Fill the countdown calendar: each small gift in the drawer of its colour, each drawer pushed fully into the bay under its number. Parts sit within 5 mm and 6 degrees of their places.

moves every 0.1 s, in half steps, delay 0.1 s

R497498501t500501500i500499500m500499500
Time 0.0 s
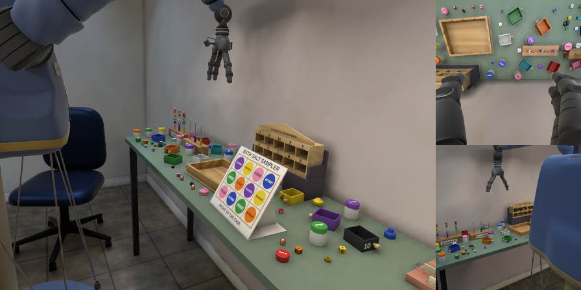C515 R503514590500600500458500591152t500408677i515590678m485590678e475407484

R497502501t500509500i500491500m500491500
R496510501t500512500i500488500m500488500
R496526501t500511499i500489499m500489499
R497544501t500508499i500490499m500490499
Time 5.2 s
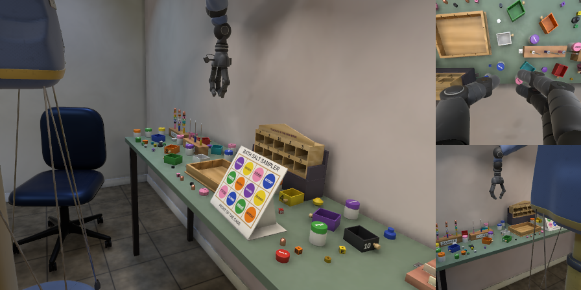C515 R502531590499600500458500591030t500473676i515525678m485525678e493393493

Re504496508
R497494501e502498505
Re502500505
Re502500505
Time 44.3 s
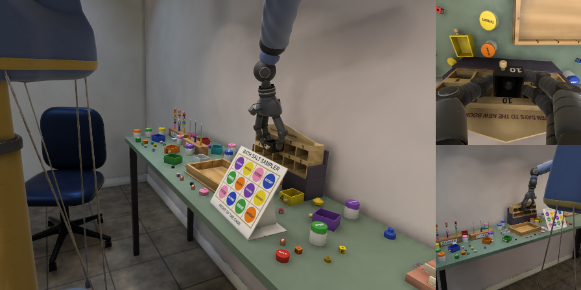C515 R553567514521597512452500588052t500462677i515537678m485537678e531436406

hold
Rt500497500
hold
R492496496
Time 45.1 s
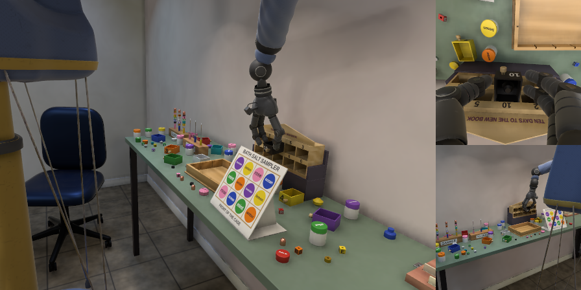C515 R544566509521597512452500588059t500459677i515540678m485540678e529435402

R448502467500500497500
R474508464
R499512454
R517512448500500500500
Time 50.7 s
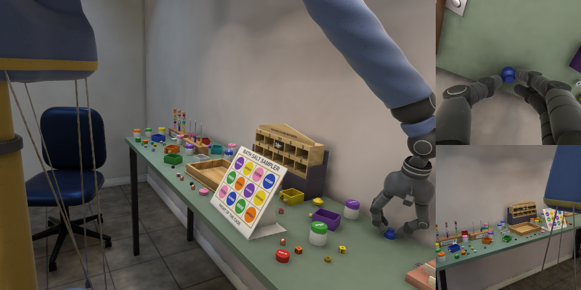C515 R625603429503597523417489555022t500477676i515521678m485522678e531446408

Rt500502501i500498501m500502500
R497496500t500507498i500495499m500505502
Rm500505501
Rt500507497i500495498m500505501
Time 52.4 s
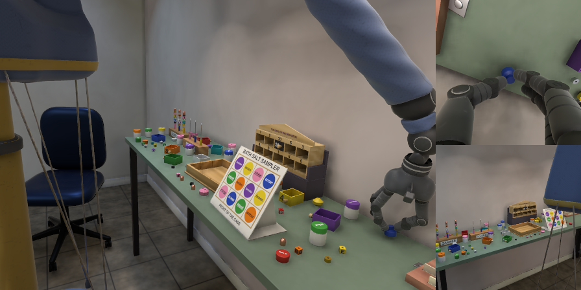C515 R623599430503597523417489555018t500486674i515518678m485536680e530443404

R451436529
R433436541
R423446548
R421458555m500504500
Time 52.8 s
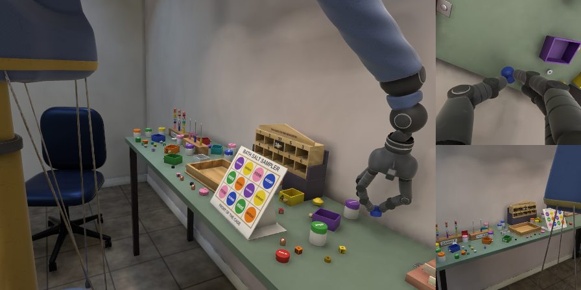C515 R611587438504597523417490555018t500487673i515517677m485536680e522434390

R414468569
R408472584
R405476593m500504500
R404478594
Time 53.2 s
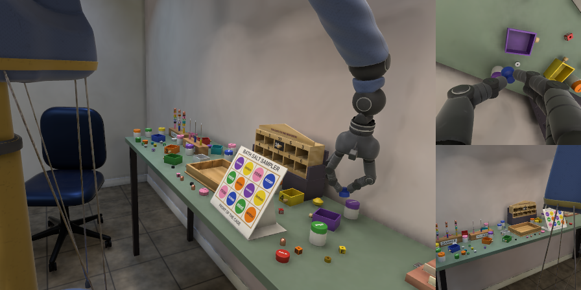C515 R593581455504597523417490555020t500487673i515517677m485540680e518430383

R404482597m500504500
R404482597
R405484599
R406484600
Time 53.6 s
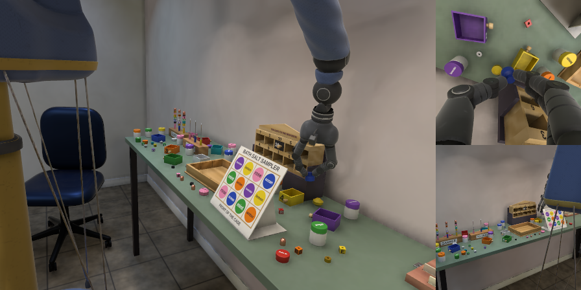C515 R571577478504597523417490556021t500487673i515517677m485544680e518430384

R407486602501504502500
R408486599500510500500
R408486599500516500500
R406488600501520502500
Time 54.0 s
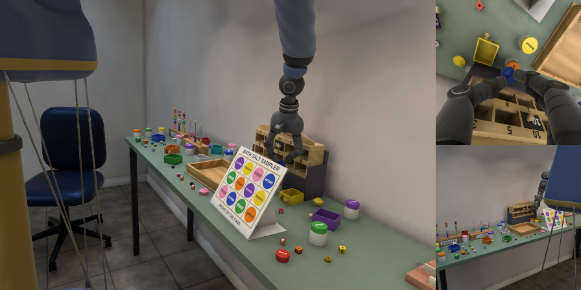C515 R551575500506597522423490563021t500487673i515517677m485544680e523433390

R408488599501526502500
R407488602501532502500e540524573
R409488601501532502500e541522587
R405486609501534502500e546522606
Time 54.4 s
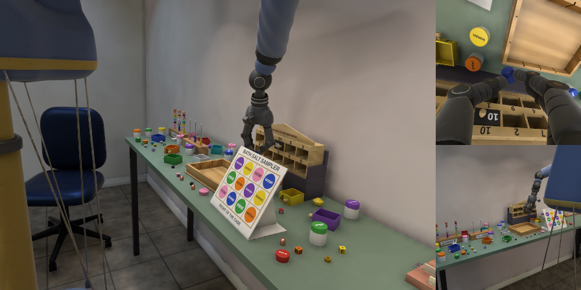C515 R536574518509597522436489576021t500487673i515517677m485544680e530437404

R401488610498534501500e548532621
R406488603498534501500e542530630
R409490598500534500500
R414488597500532500500
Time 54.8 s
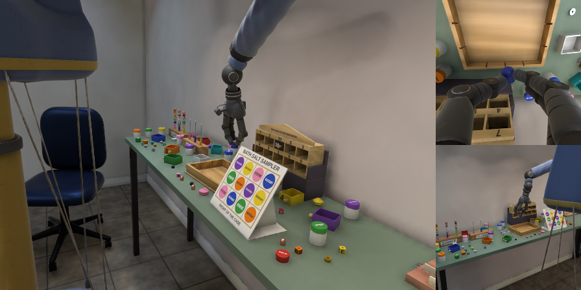C515 R516572541514597519457489590021t500487673i515517677m485544680e540444432

R414490594500530500500
R416490593500530500500
R417490592500530500500
R419492590499530498500
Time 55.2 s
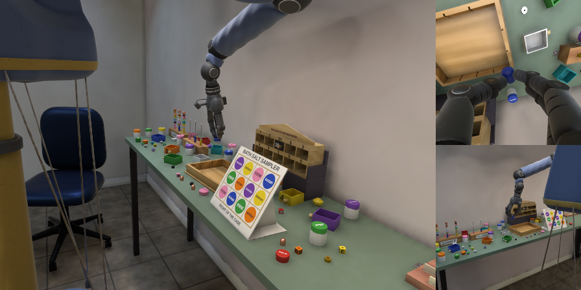C515 R499570561517597516478489597021t500487673i515517677m485544680e543450465

R420494589499530498500
R421492591500530500500
R420492589500528500500e464512654
R417492592499526498500
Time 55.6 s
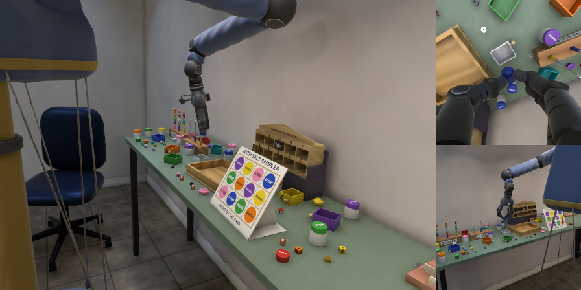C515 R480570583521597510501489599021t500487673i515517677m485544680e538455500

R415492596500524500500
R412494601500518500500e441506641
R412496601500512500500e436484641
R413496600e430446643
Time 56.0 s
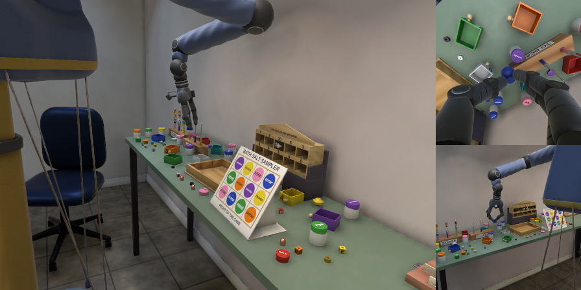C515 R465569601522597507513490599021t500487673i515517677m485544680e525455532

R418496596502502499500e427450627
R420496595e425478608
R420500592500500500500e423480600
R420504595e415478599
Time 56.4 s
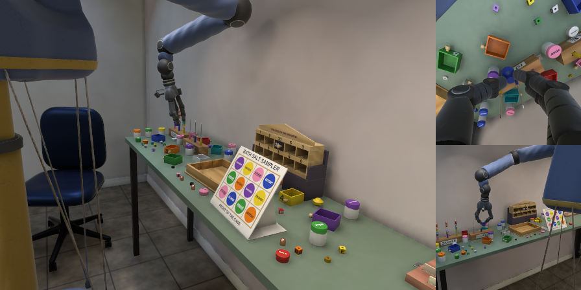C515 R448570622522597507514490599021t500487673i515517677m485544680e508446558

R417504602e411490591
R417510602e405484589
R423514600e404480582
R434518591e410482570
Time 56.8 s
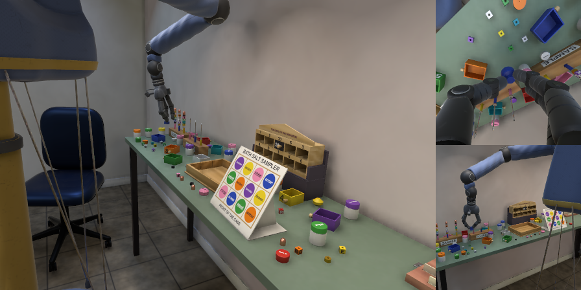C515 R431572644522597506514490599021t500487673i515517677m485544680e487442578

R447526575e415492557
R461536567e425512544
R468548566e432536534
R472562561e439554526
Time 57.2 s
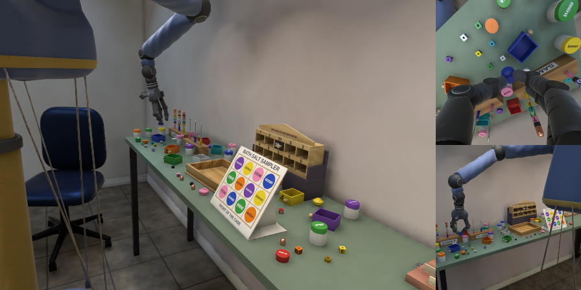C515 R422581660522597506514491599021t500487673i515517677m485544680e470444589

R476560557e445564518
R483552539e459562510
R491536520e475540504
R493520508
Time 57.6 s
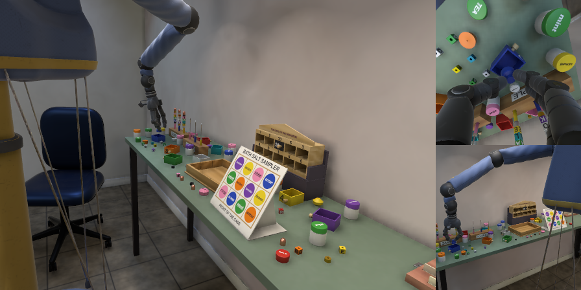C515 R418592669522597506514491599021t500487673i515517677m485544680e460454592

R497506500503500500500
hold
hold
hold
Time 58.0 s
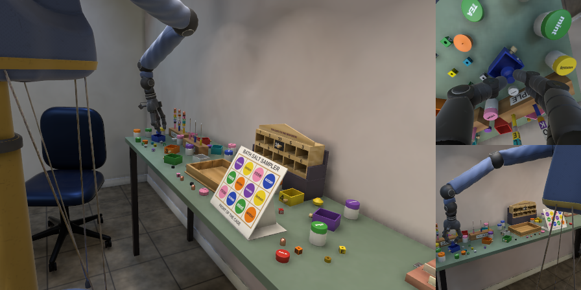C515 R418593669522597507514490599021t500487673i515517677m485544680e460455592

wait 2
R499500498
hold
R499500498
hold
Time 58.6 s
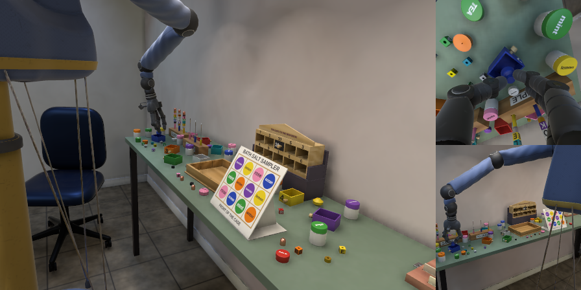C515 R418593669522597507514490599021t500487673i515517677m485544680e460455592

hold
R498502494502482499500
R495506491502468499500
R496512488500476500500
R495516494500490500500
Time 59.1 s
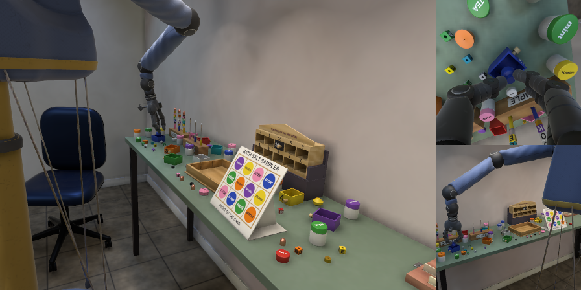C515 R418595668521597511499489599021t500487673i515517677m485544680e463455591

R498520497
R497520500
R497516500
R497510500e491506502
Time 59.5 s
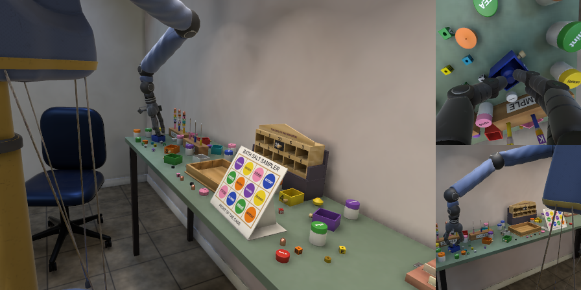C515 R418599668521597511498489599021t500487673i515517677m485544680e462458591

R499504498
hold
hold
hold
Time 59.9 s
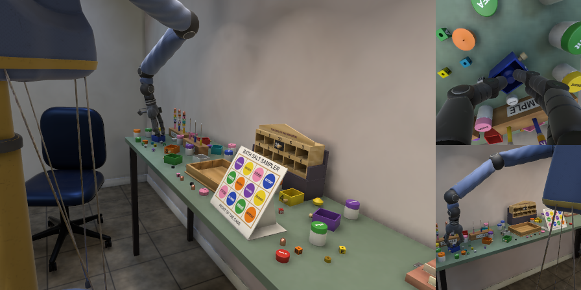C515 R418600668521597511498489599021t500487673i515517677m485544680e461457591

hold
R497496502t500493503i500502501m500492498
R497492502m500484498
R497482502m500485498
R497476500m500486499
